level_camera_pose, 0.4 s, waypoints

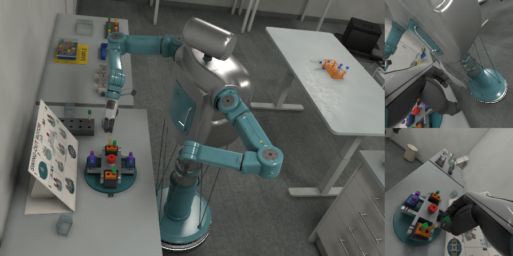R -170 1125 1246, -1 100 -4, -12 -4 -99, 7, tips 16 35 124, 21 59 125, 4 56 126. L 163 1126 1069, 0 100 0, 13 0 -99, 53, tips 15 -13 124, 21 -81 125, 4 -81 125. Base. Camera 1329, 12 64 76, 98 -18 0
R457781562499600496488496401007t500500500i500500500m500500500 L541781517500600500513500401053t500500500i500500500m500500500 B500500500

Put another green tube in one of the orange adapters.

R457787562497600497489497401000t501514495i499492497m501494498 Lm500499500
